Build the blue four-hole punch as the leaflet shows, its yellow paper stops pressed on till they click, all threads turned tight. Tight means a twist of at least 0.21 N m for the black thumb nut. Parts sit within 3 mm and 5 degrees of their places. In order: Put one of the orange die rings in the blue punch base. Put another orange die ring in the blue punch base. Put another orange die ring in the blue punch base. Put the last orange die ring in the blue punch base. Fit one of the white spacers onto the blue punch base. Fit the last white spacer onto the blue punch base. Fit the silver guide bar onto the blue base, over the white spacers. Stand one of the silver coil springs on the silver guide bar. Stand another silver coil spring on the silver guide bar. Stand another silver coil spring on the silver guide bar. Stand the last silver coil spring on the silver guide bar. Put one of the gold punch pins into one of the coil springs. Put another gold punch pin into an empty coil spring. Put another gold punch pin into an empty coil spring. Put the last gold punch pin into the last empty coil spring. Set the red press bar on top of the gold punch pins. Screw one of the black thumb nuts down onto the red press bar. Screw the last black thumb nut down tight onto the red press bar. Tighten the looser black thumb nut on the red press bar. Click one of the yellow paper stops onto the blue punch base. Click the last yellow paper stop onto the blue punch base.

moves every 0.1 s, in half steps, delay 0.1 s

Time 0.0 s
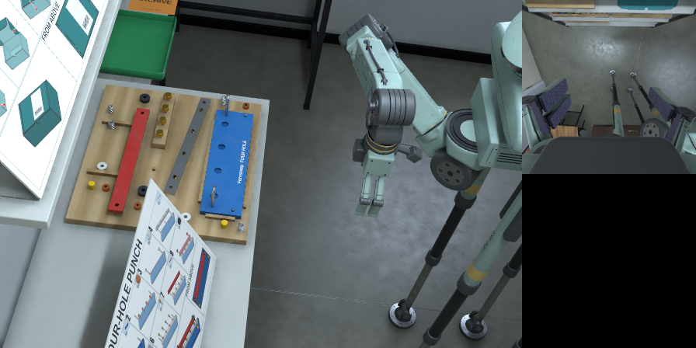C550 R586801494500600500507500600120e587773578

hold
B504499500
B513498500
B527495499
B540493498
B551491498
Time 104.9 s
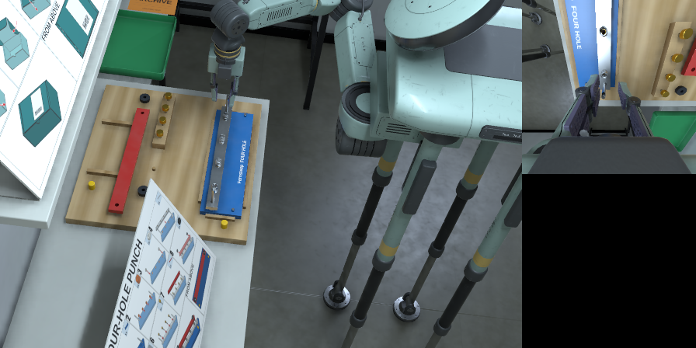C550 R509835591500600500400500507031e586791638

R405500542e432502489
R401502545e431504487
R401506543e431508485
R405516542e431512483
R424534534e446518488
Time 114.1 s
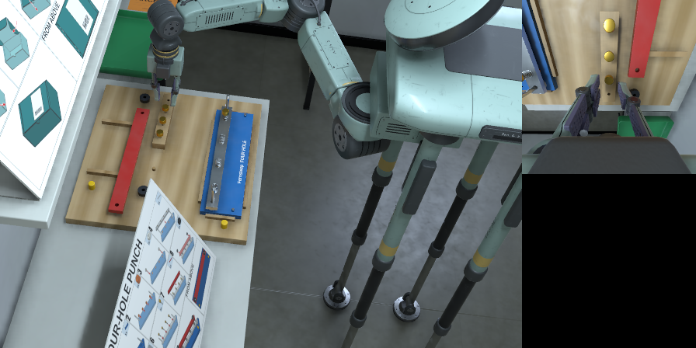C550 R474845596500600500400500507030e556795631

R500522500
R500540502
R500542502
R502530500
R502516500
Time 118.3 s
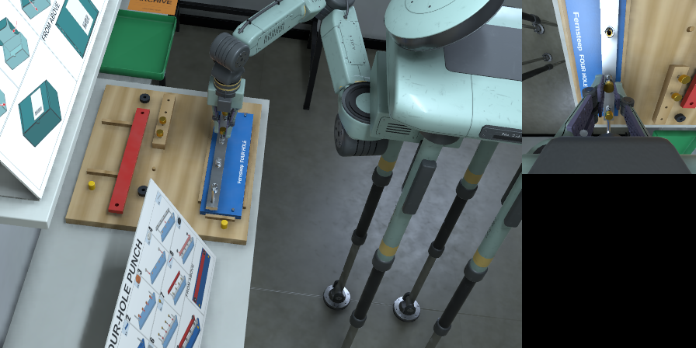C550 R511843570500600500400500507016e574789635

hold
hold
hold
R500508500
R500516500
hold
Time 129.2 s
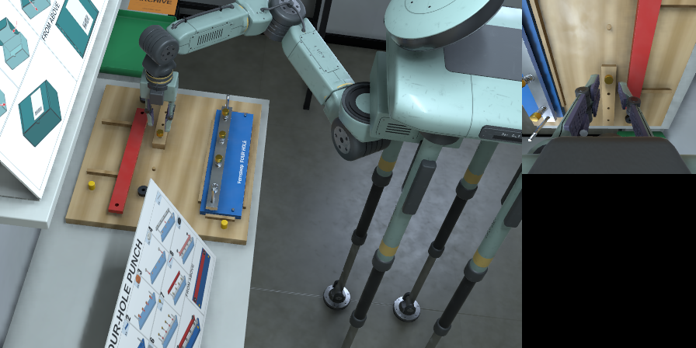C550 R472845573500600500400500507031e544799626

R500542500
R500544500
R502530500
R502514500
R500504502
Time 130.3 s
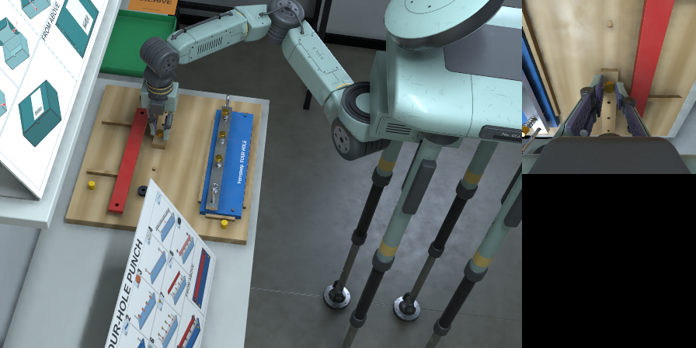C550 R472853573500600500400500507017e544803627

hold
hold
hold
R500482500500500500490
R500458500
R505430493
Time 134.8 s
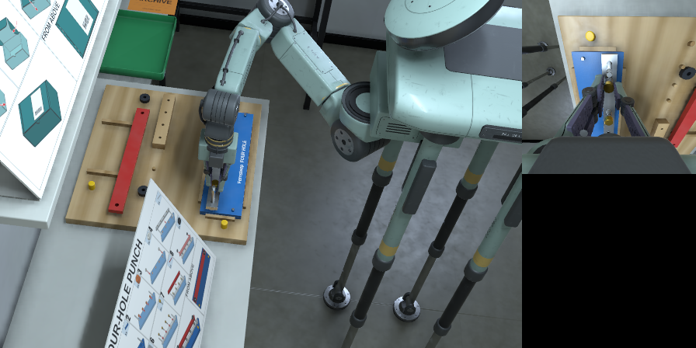C550 R509847530500600500400500507018e535793616

hold
hold
hold
R493482504
R478466511500500500521
R446468525
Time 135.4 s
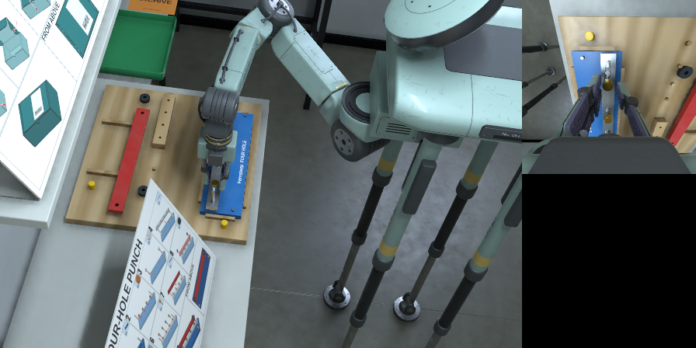C550 R508844531500600500400500507026e535793616

R416482537e498506500
R400494547500502500500e496508499
R394496549e488510494
R394500549e483512489
R392502549e478514484
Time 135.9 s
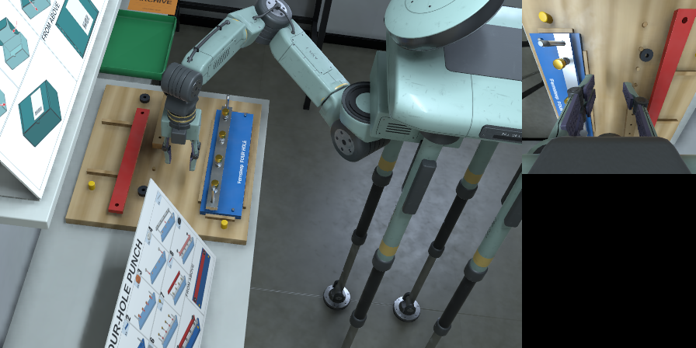C550 R485840541501600500400501508047e534794616

R392506549e475514481
R398510548500502502500e472514478
R411524541e472518478
R424536534e475522481
R455540518e486520491
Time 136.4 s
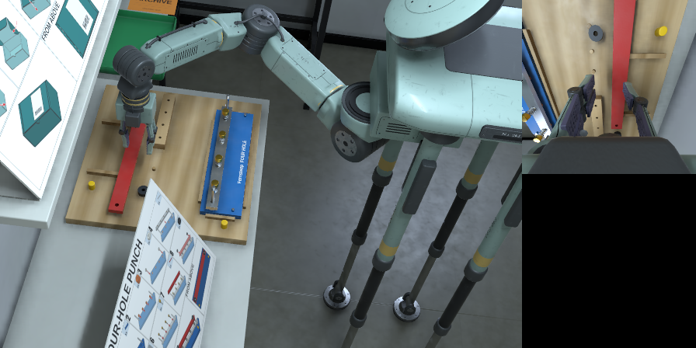C550 R459844553501600499400501509047e527798611

R483532506
R500516500
R502506500
hold
hold
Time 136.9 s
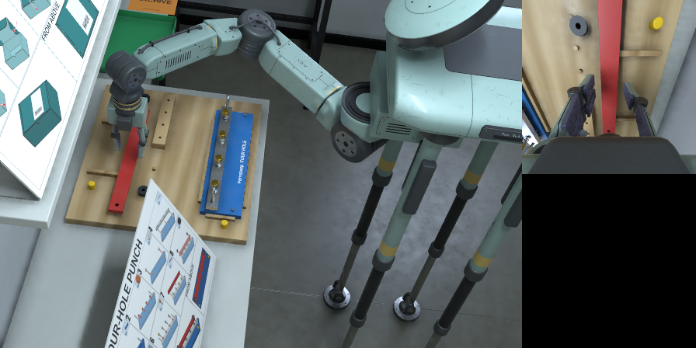C550 R455849555500600500400500509047e526802610

R500522500
R500542500
R500546500
R500530500
R502516500
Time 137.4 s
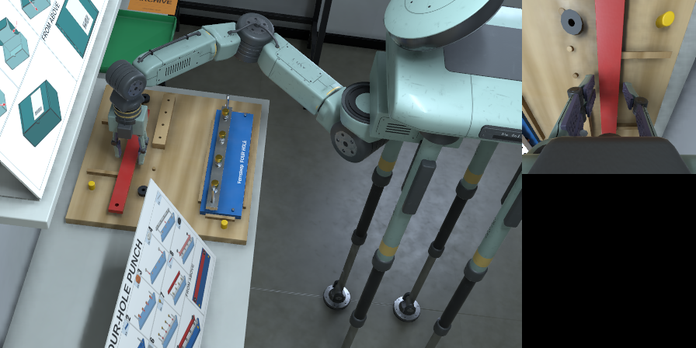C550 R455857555500600500400500509047e525805611

hold
hold
R500500500500500500475
hold
hold
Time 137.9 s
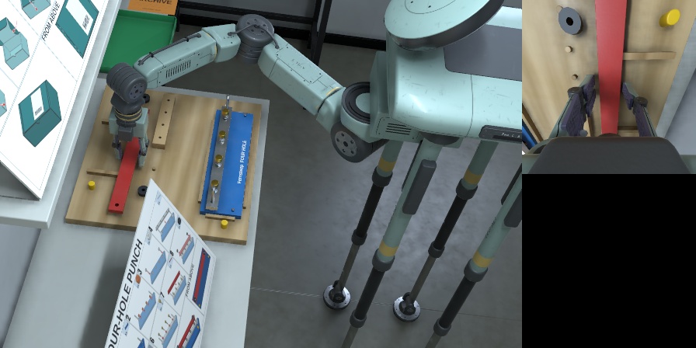C550 R456858555500600500400500509044e525807612

hold
R500502500
hold
hold
hold
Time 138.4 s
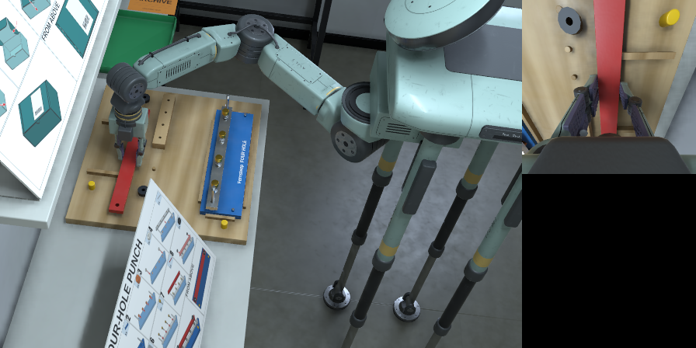C550 R455858555500600500400500509034e525807612

R500482500e502486498
R502460500e503472495
R508426500e507460494
R521400501e514454499
R544396504e527450510
R569412507e540454524
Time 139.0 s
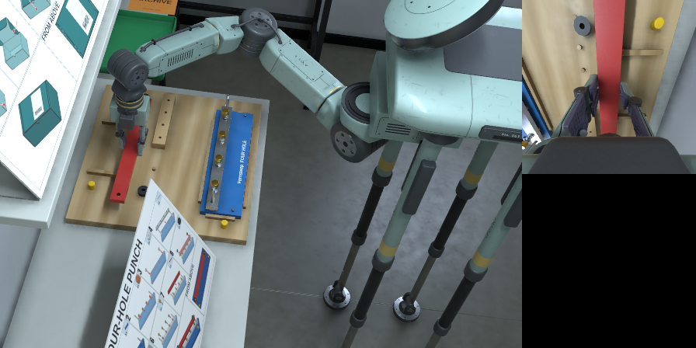C550 R457848555500600500400500509034e527799611

R590438508e554464537
R603460510e560480546
R613480511502502498500e565490551
R615494511e566496549
R619500510e570500548
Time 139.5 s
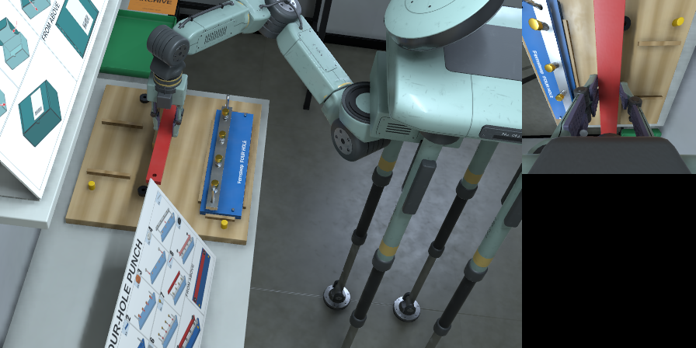C550 R480830557499600500400499509034e541792621

R617504510e572504545
R605510511e567508540
R588518507e555514535
R552524505e532516522
R521526501e510514510
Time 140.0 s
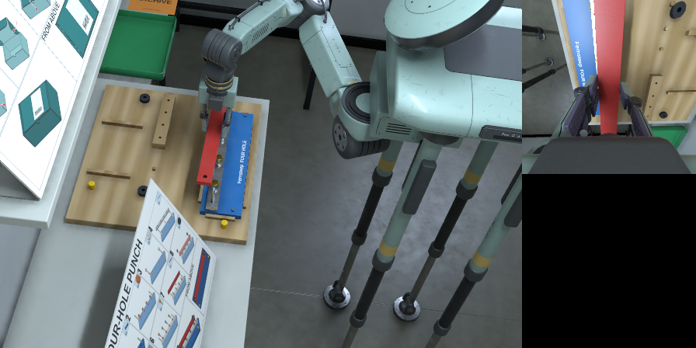C550 R508832560499600500400499510034e558793632

R502518500e501508504
hold
hold
hold
R500500500500498500500
R500502500500494500500
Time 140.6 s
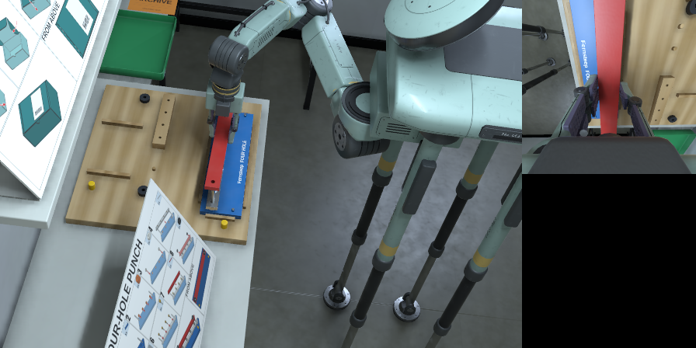C550 R511836560500600500400500510034e560795633

R500510500
R500514500
R500510500
R500502500
hold
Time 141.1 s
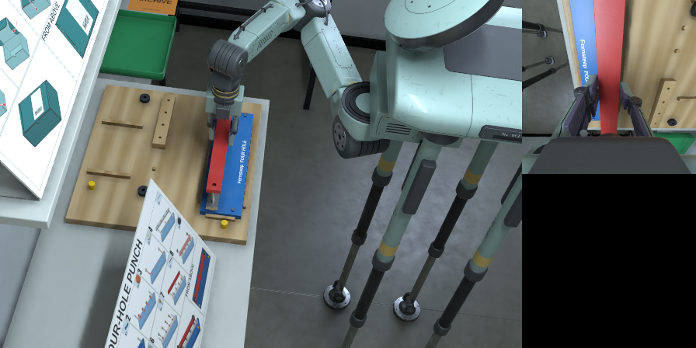C550 R511839560500600500400500507034e559797633

hold
R500502500
R500506500498500500500
R500512500
R500514500
R500508500
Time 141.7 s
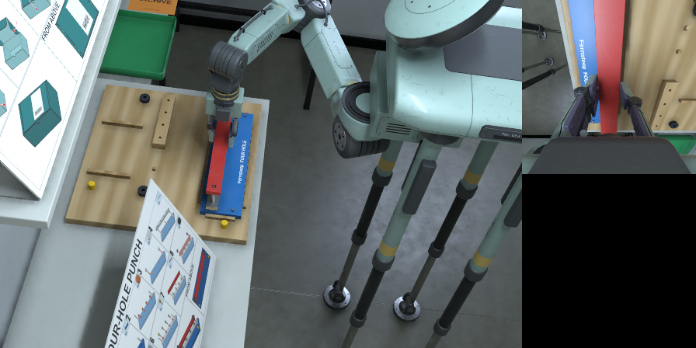C550 R511841560500600499400500507034e559798634

R500502500
hold
hold
R500506500
R500512500
R500510500
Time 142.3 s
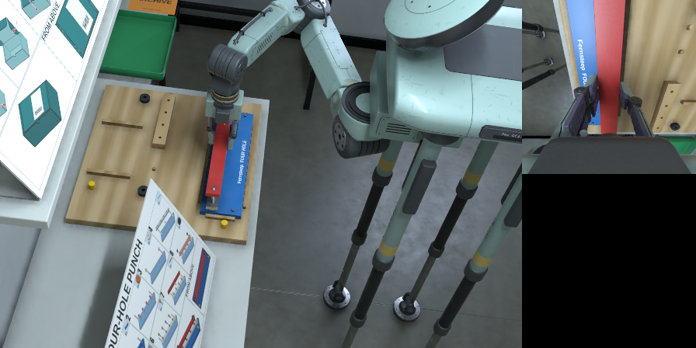C550 R511843560500600499400500507034e559799634

hold
hold
R500500500500500500510
hold
hold
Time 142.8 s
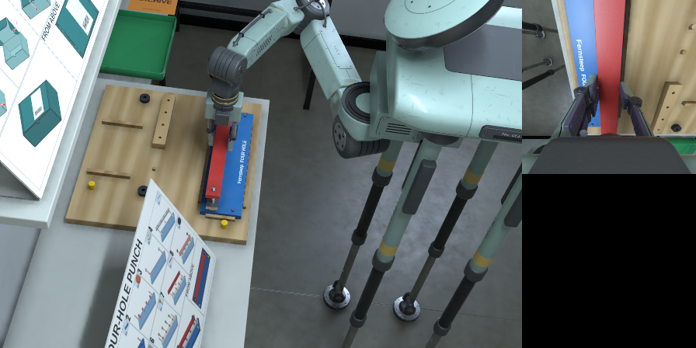C550 R511844560500600500400500507034e559800634

hold
hold
hold
R495482505e503486497
R483464516500498500497
R456466543500490500500e503490497
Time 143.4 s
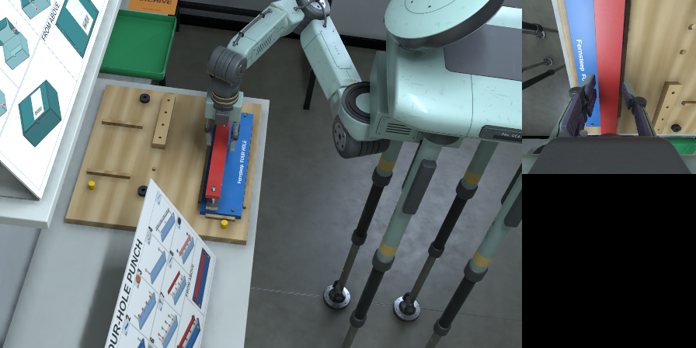C550 R511844560500600499400500507044e559799634

R433484564500480500500e510486500
R423494575502470500500e504492499
R428498570502462502500e493504497
R429500565500458502500e495494495
R429500565500458502500e490492494
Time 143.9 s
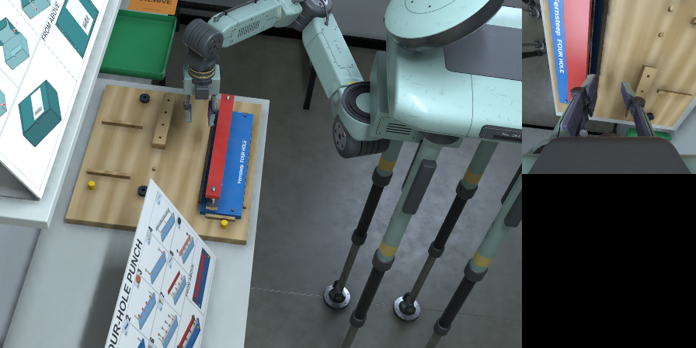C550 R497838573501600500400501491041e560797634

R429500567500460502500e480502492
R431504565500460502500e474516494
R429506565500458502500e467520491
R431508565502458502500e466514487
R427514568502458502500e469496482
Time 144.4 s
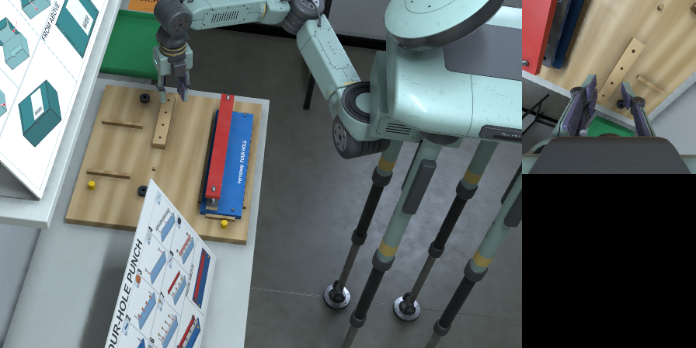C550 R477838592500600499412500452041e555799632

R427522568500462502500e467494481
R434540562500472502500e468510485
R447558547500482502500
R469556526502490502500
R490540509
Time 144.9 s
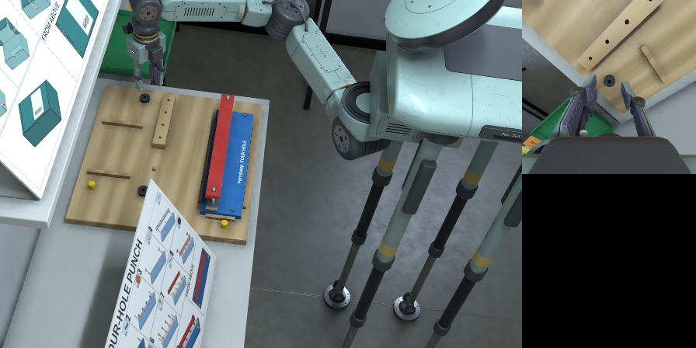C550 R460847608501600499429500429041e546802628

R498520500
hold
R500500498
hold
hold
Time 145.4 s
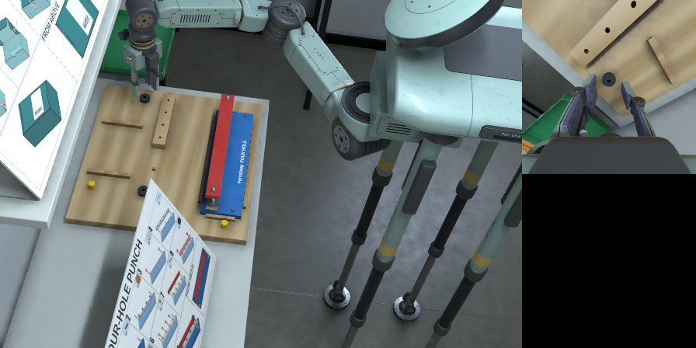C550 R458852610500600500430500428041e545805628

hold
R502524500
R502544498
R502548498e506520507
R500532498e503510503
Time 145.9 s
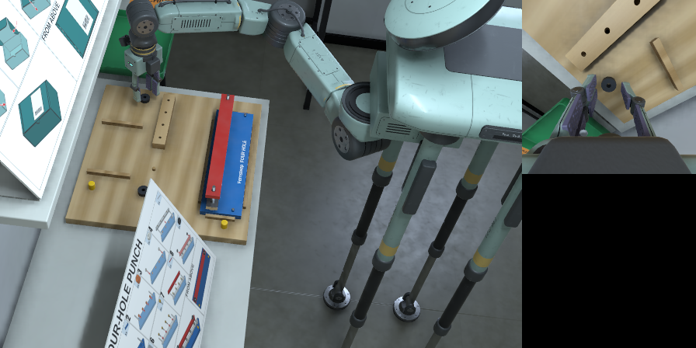C550 R459858609500600500430500428041e546807629

R500516500
hold
hold
R500500500500500500480
hold
R500502500
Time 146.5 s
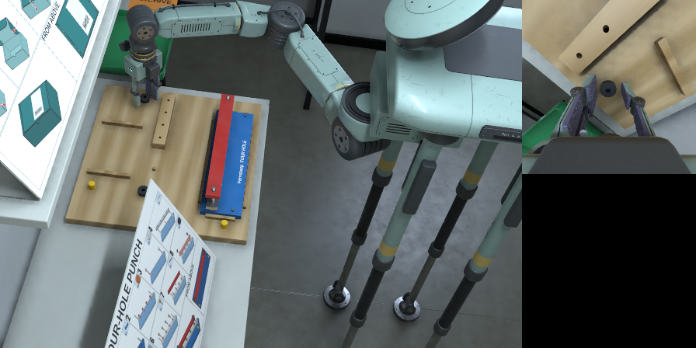C550 R458861609500600500430500428040e546809630

hold
hold
hold
hold
R500500500500500500491
hold
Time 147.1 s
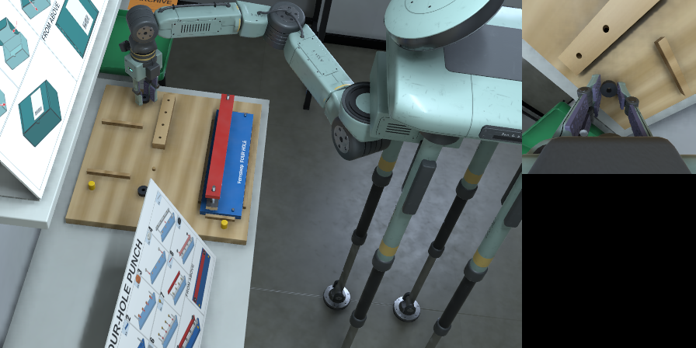C550 R458861609500600500430500428027e546809630

hold
hold
hold
R500472500
R504442499500498500500
R512412497500488500500e507456494
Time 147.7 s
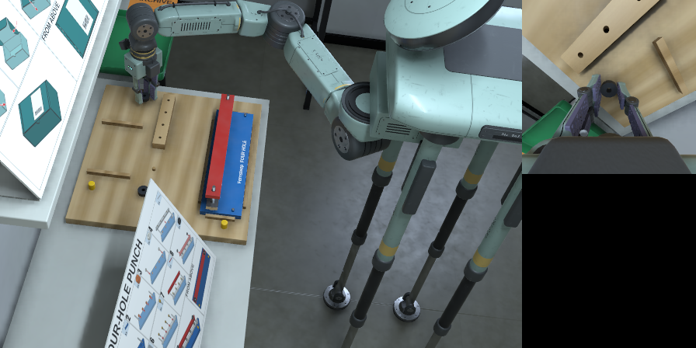C550 R458857609500600500430500428026e546808630

R523404495500480500500e516450496
R538408494500472500500e525456503
R553424490500466500500e535468510
R569442487500462498500e551476519
R580460484500462498500e557486524
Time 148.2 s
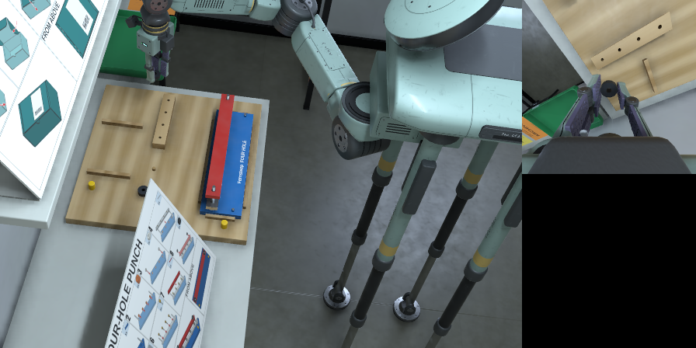C550 R468835607499600501449500414026e551798630

R586478481500462498500e563496527
R590488482498462498500e577480522
R594496481498462498500e580480519
R594500481500462498500e574496520
R596504478500464498500e570514521
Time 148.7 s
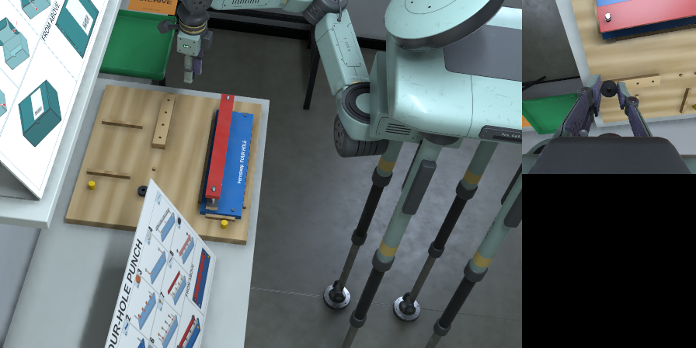C550 R491830602499600501481500402026e570793636

R598508480497468497500e570520519
R592516481497478497500e567522516
R577522485500488498500e558522513
R543526490e533520509
R513526495e512516506
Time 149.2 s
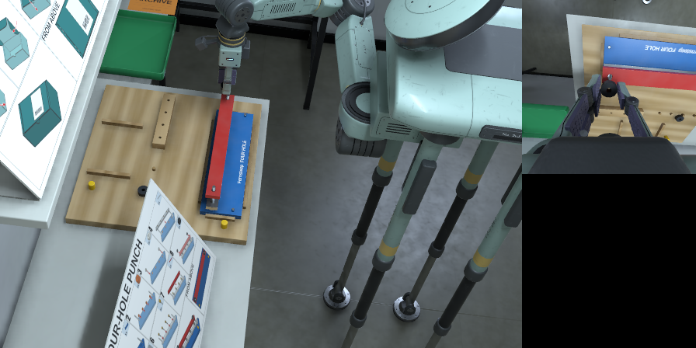C550 R513833598499600501501501400026e588797640

R500518500
hold
hold
hold
R500508500
R500514500
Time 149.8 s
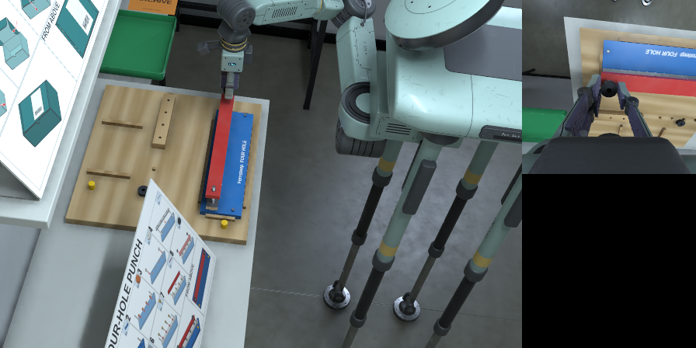C550 R514836598500600500501500400026e589799641

R500512500
hold
hold
hold
R500508500
R500514500
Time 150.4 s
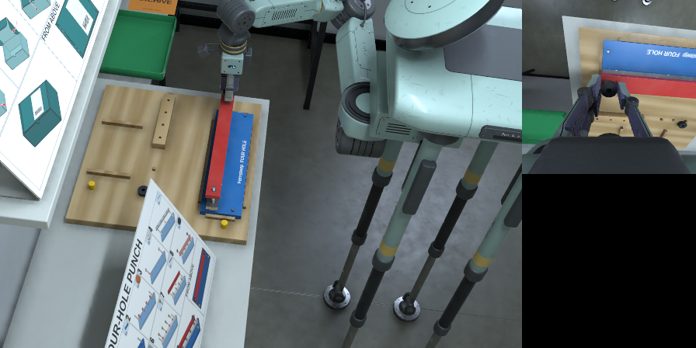C550 R514838598500600500501500400026e589801641

hold
hold
R500504500500546500500e511478495
R500504498500592500500e518458490
R500502498500614500500e521446485
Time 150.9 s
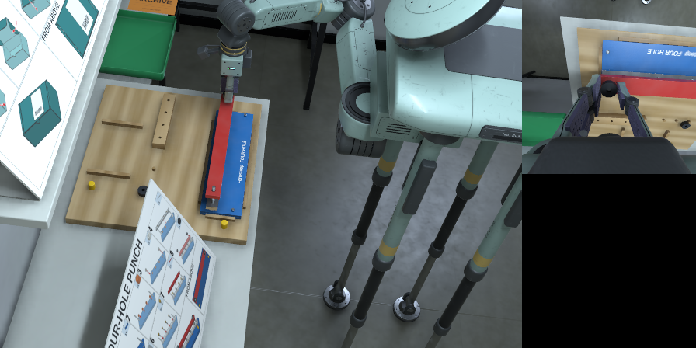C550 R514840598500600500491500400026e590800641

R498502498500614500504e521446483
R498502500500612500500
R498502500500614500500e508478492
R498502500500614500500e500500500
R498502500500616500500e500498500
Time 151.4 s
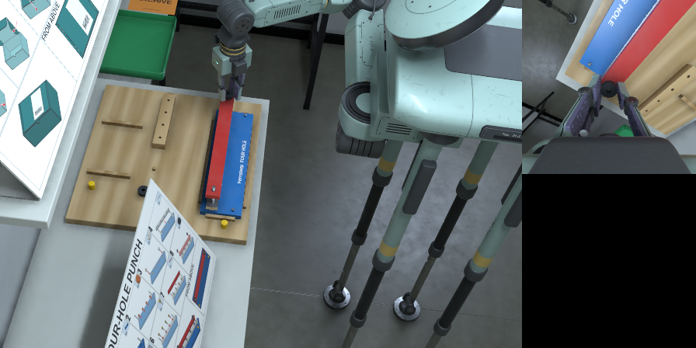C550 R514840597500600500415500447025e594789638

R498502500500614500500e498504502
R498502500500612500500e500500500
R498500502500612500500e500502500
R500500502500616500500e498504500
R500500502500616500500e502498500
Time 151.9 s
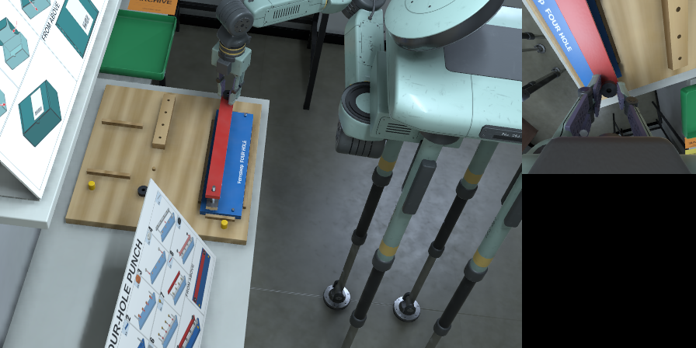C550 R513840597500600500416500554025e594789638

R500500502500616500500e498502500
R500500502500616500500e500500500
R500500502500614500500e500502500
R502500502500614500500e500502500
R502500502500616500500e502498500
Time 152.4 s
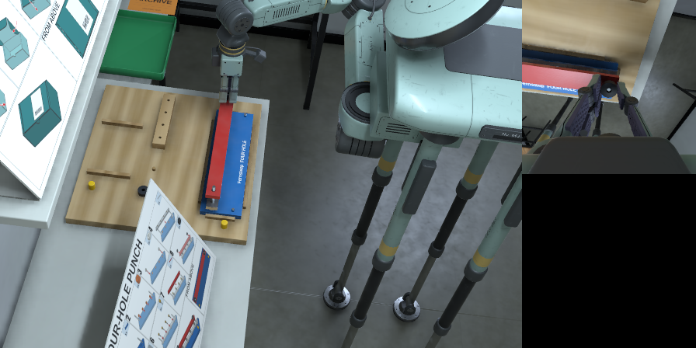C550 R513840598500600500503500600025e594789638

R502500502500614500500e500504502
R502500502500614500500e500502500
R502500500500614500500e500500500
R502500500500616500500e500502500
R502500500500616500500e500498498
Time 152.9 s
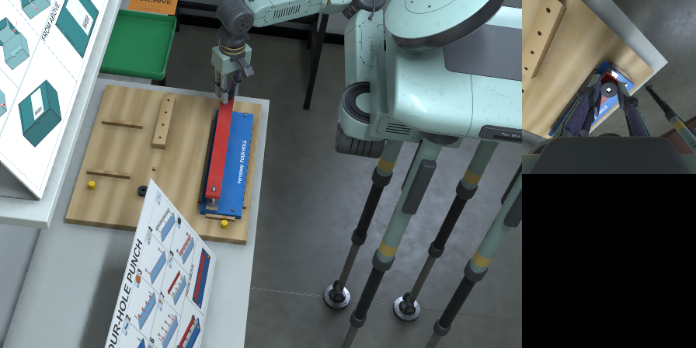C550 R513840598500600500588500548025e594789638

R502500500500616500500e500504502
R502500500500616500500
R502500500500606500500e506482492
R502500500500570500500
hold
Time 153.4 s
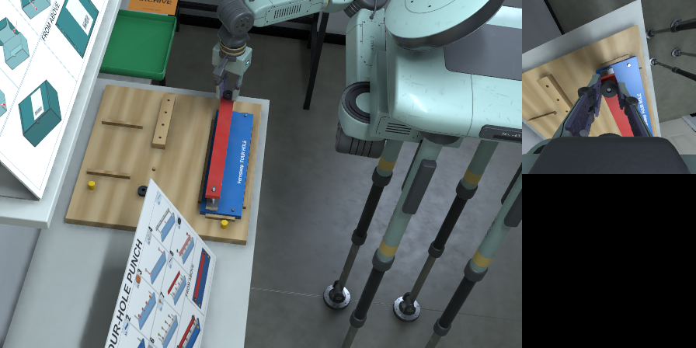C550 R514840598500600500587500450025e595787637

hold
R500498500500500500500
R500498500500500500510
hold
hold
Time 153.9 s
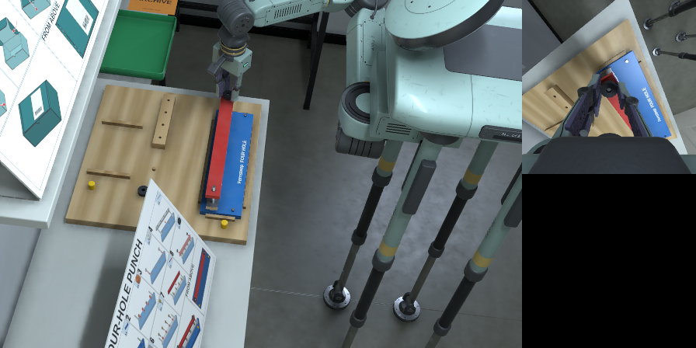C550 R514840598500600500581500441028e595787637

hold
R500500500500492500500
R500500498500452500500
R500502498500410500500
R498502498500386500500
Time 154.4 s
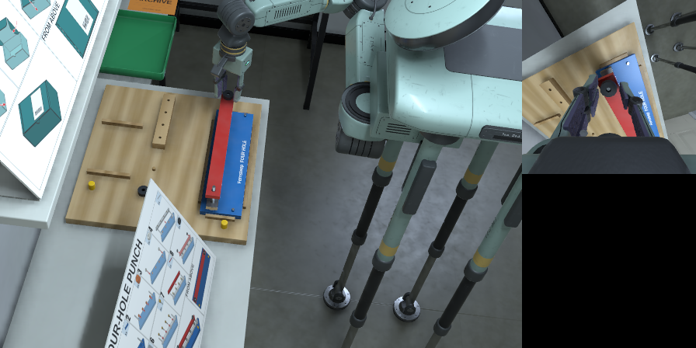C550 R514840598500600500588500452035e595788637

R498500500500384500500e481546515
R500500500500380498500e491518506
R500500500500382500500e500496498
R500500500500380500500e500500500
R500500500500382500500e500496498
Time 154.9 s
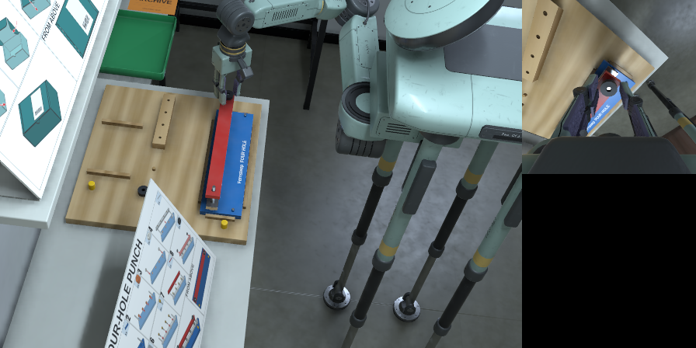C550 R514840598500600500579500561035e591797641

R500500500500382500500e498502500
R500500500500380500500e502496500
R500500500500382500500e500498500
R500500500500384500500e498502500
R500500500500382500500e500496498
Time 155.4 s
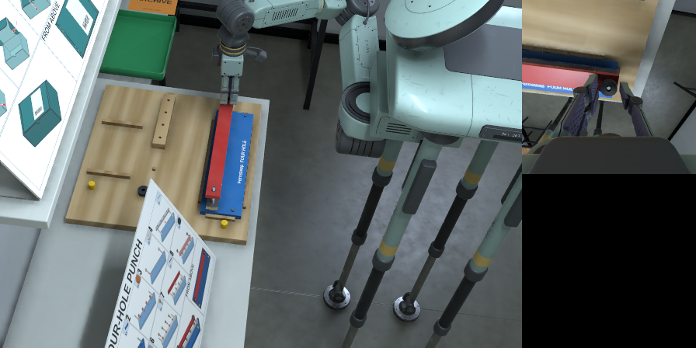C550 R514840598500600500486500599035e591797641

R498500500500380500500e498502500
R500500500500382500500e498502500
R500500500500380500500e497510503
R500500500500380500500e502498500
R500500500500380500500e500500500
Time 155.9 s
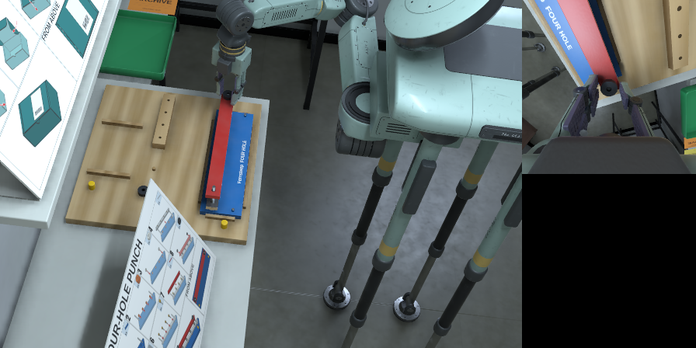C550 R514840598500600500406500535035e591798641

R500500500500380500500e502496500
R500500498500382500500e502496500
R500500500500382500500e498502500
R500500500500382500500e502498500
R500500500500380500500e500504502
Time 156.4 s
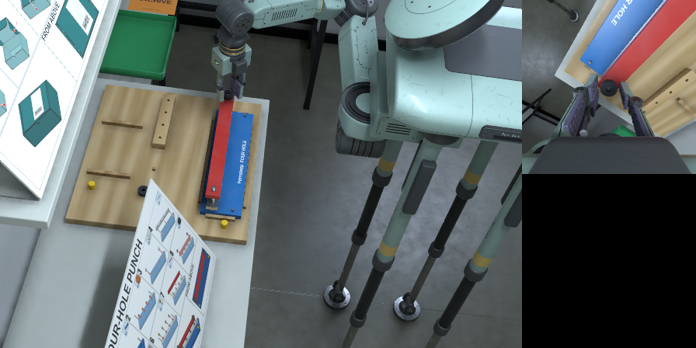C550 R514840598500600500425500434035e591798641

R502500500500384500500e502498500
R500500500500384500500e497514505
R500500500500388500486e487530507
R500500500500428500500
R500502500500472500500
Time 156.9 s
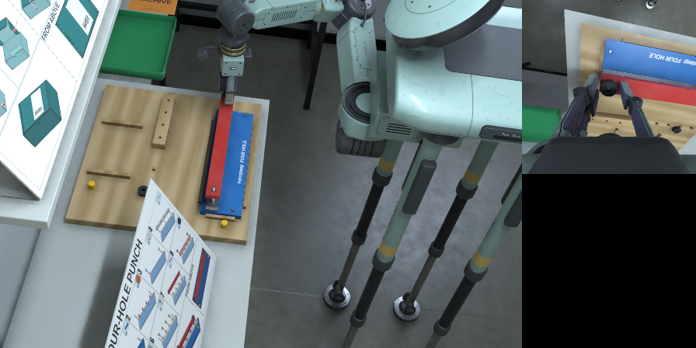C550 R514840598500600500516500401035e590801641

R500500500
hold
hold
hold
hold
